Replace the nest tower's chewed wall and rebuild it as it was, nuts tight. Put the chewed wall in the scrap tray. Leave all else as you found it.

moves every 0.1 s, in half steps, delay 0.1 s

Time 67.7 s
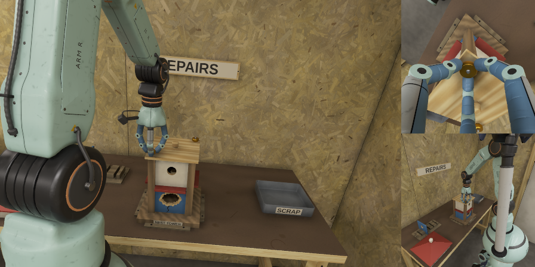C522 R465589418500600499460501592020t500482646i515509647m484509646e447470355

R500498500500392500500
R500498500500392500500
R500500500500392500500
R500498500500390500500
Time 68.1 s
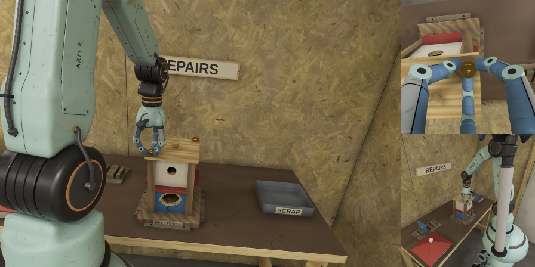C522 R465589418500600500410500544020t500482646i516509647m484509646e447469355

R498498499500392500500
R500498500500394500500
R500498500500392500500
R500498500500392500500
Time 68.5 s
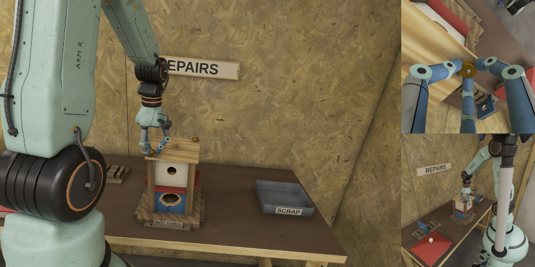C522 R465589418500600500407500463020t500482646i516509647m484509646e447469355

R500498500500400500500
R500498500500436500500
hold
hold
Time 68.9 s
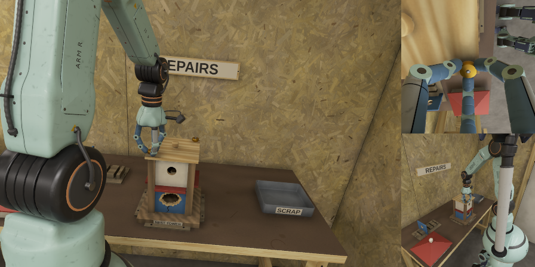C522 R465589418500600500443500418020t500482646i516509647m484509646e447469355

hold
R500498500500488500500t500506497i492495496m509495496
R500498500500486500500t500500499i499500500m501500500
R500500500500528500500t500498500i502501500m498501500
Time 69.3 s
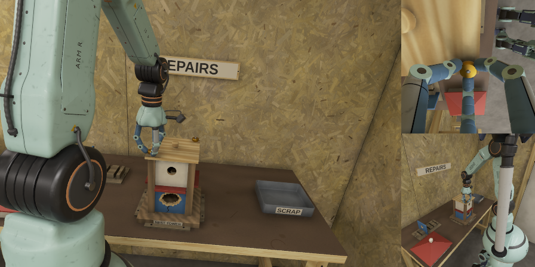C522 R465589418500600500448500415021t500482646i516509647m484509647e447469354

R500500500500578500500t500496500i503502500m497502500
R500500500500600500500t500495500i505503499m495502499
R500500500500604500500
R498500499500604500500i502501500
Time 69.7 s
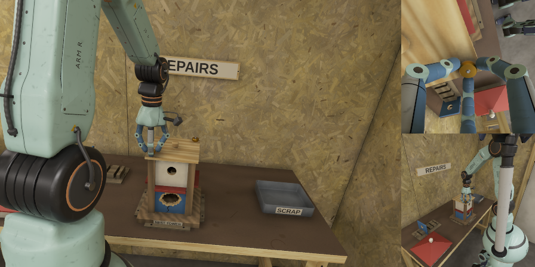C522 R465589418500600500406500466031t500476646i521512646m480511646e447469354

R498500499500604500500
R500500500500604500500
R502500501500602500500
R500500500500604500500
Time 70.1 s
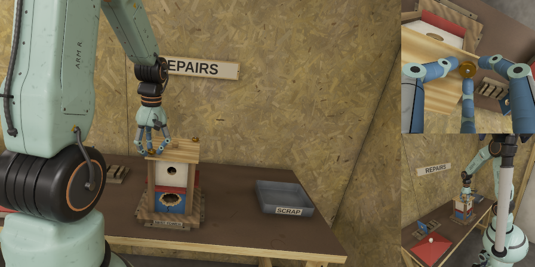C522 R465589418500600500406500533033t500476646i521512647m478512646e447469354

R500500500500604500500
R500500500500604500500
R500500500500604500500
R500500500500604500500
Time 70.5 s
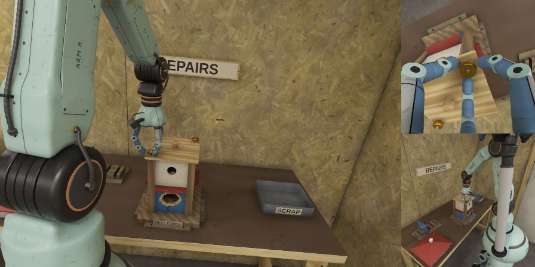C522 R465589418500600500458501591033t500476646i521512647m478512646e447469355

R500500500500602500500
R500500500500602500500
R500500500502602501500
R500500500502602501500
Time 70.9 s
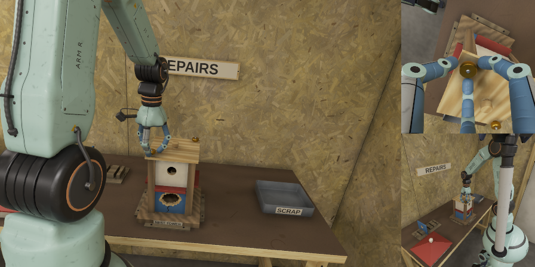C522 R465589418500600500542500591033t500476646i521512647m478512646e447469355

R500500500500604500500
R500500500500602500500
R500500500500604500500
R500500500500604500500
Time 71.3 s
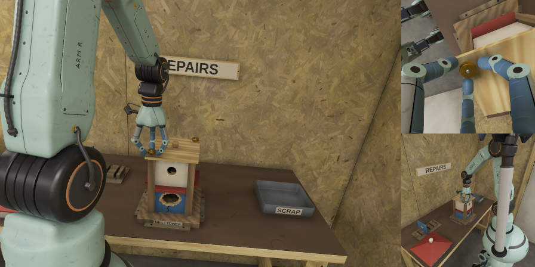C522 R465589418500600500594500534033t500476646i521512647m478512646e447469354

R500500500500604500500
R500500500500602500500
R500500500500604500500
R500500500500604500500
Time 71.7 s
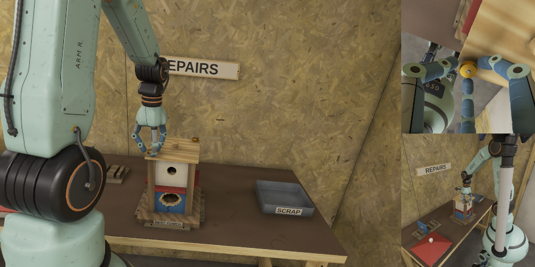C522 R465589418500600500594500466033t500476646i521512647m478512646e447469355

R500500500501604498500
R500500500501604498500
R500500500500596500500
R500500500500558500500
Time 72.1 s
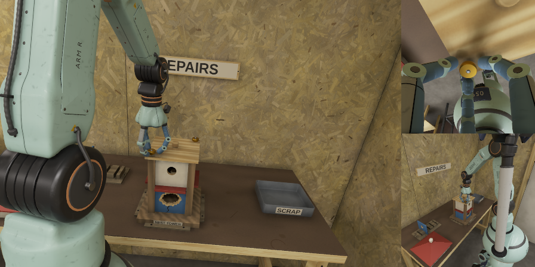C522 R465589418500600500543500410033t500476646i521512647m478512646e447469354

R500500500500522500500
hold
hold
R500500500500526500500t500504500i495497500m504498500
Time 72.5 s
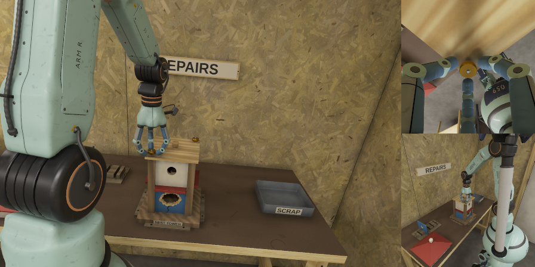C522 R465589418500600500526500403033t500476646i521512647m478512646e447469354

R500500500500550500500
R500500500500546500500t500504501i495497500
R500500500500526500500t500504500i495497499m504498500
R500500500500472500500t500505500i499500499
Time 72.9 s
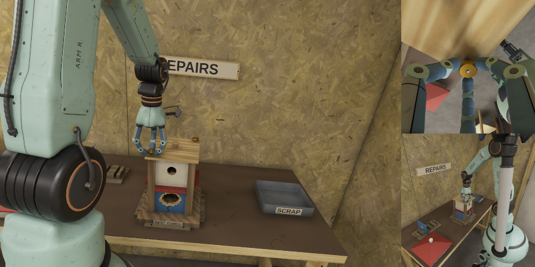C522 R465589418500600500497500400024t500480647i517510647m482510646e447469354

R500500500500418500500t500501500m504498501
R498500499500396500500t500504498i494496497m504498498
R498502499500392500500t500508496i488492494m510495494
R500502500500392500500t500513494i482489491m515492491
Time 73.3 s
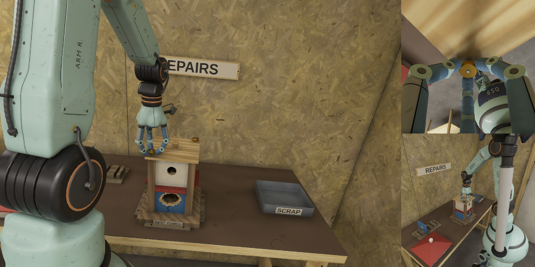C522 R465589418500600500553500415022t500481647i517510647m484509647e447469354

R500500500500390500500t500513494i482489491m515492492
R500498500500390500500i483489491
R500500500500390500500m515493492
R500500500500392500500
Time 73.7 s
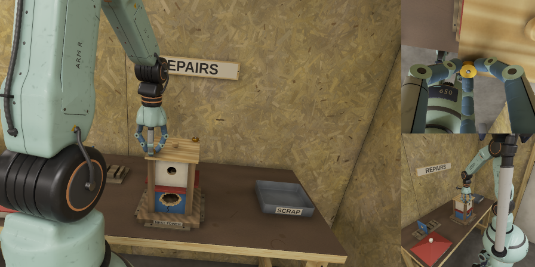C522 R465589418500600500598500482020t500482646i515509646m484509646e447469354

R500498500500394500500
R500500500500392500500
R500500500498392499500
R500498500498392499500
